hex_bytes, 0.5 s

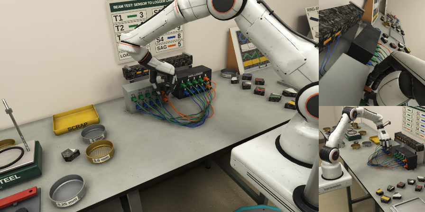R -20 446 944, -2 100 5, 94 1 35, 13, tips 21 50 176, 33 84 178, 8 84 178, -13 59 84, -31 57 76. Base. Camera 539, -4 49 87, 100 9 0

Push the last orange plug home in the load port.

800800800800800800FFF8098697E07F47C27EA8007C27E7800800800800800800800800800
